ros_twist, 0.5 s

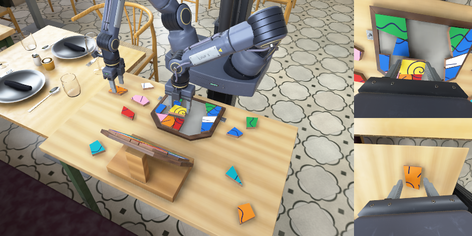R 387 -329 37, 0 0 -100, -98 -18 0, 56. L 379 -4 47, 0 0 -100, -10 99 0, 64. Base. Camera 1048 374 789, -60 -35 -72, -50 87 -1

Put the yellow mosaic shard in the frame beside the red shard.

right_twist: {linear: {x: -0.001, y: 0.003, z: -0.003}, angular: {x: 0.00, y: 0.00, z: 0.00}}
right_gripper: {position: 0.056}
left_twist: {linear: {x: 0.002, y: 0.004, z: -0.006}, angular: {x: 0.00, y: 0.00, z: 0.00}}
left_gripper: {position: 0.055}
cmd_vel: {linear: {x: 0.000, y: 0.000}, angular: {z: 0.000}}
